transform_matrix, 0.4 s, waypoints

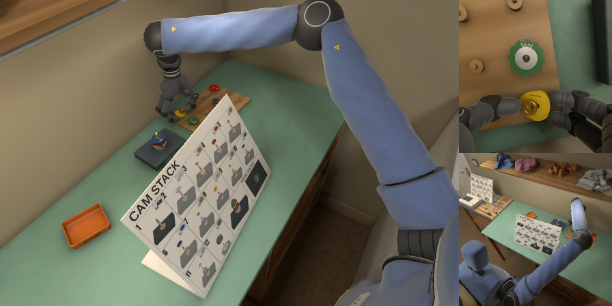R 943 -280 16, 0 0 -100, 20 98 0, 36, tips 0 -31 159, 15 28 159, -15 28 159. Base. Camera 245 228 738, 44 -49 -75, -77 -64 -3
matrix: -0.980 0.200 -0.001 0.943 0.200 0.980 0.003 -0.280 0.002 0.002 -1.000 0.016; gripper: 0.036; thumb: 0.000 -0.031 0.159; index: 0.015 0.028 0.159; middle: -0.015 0.028 0.159
base: 0.000 0.000 0.000

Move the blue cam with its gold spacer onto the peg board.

matrix: -0.980 0.200 -0.001 0.942 0.200 0.980 0.003 -0.279 0.002 0.003 -1.000 0.021; gripper: 0.048; thumb: 0.000 -0.036 0.159; index: 0.015 0.034 0.159; middle: -0.015 0.034 0.160
